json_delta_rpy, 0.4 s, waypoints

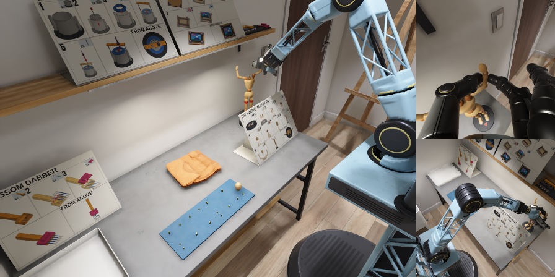R 894 -248 383, 70 -55 -46, -68 -70 -20, 6, tips 0 -17 175, 30 94 176, 0 12 177, -30 95 176. Base. Camera -63 919 880, 66 -49 -57, -63 -78 -6

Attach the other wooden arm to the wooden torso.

{"arm": {"position": {"x": -0.3, "y": -0.1, "z": -5.9}, "grip": 0.00, "thumb": {"thumb_x": 0.0, "thumb_y": 11.4, "thumb_z": -4.3}, "index": {"index_x": 0.0, "index_y": 0.1, "index_z": 0.0}, "middle": {"middle_x": 0.0, "middle_y": -18.1, "middle_z": -8.0}, "ring": {"ring_x": 0.0, "ring_y": -0.2, "ring_z": 0.1}}, "base": {"forward": -0.2, "left": 0.0, "turn_left": 0.0}}
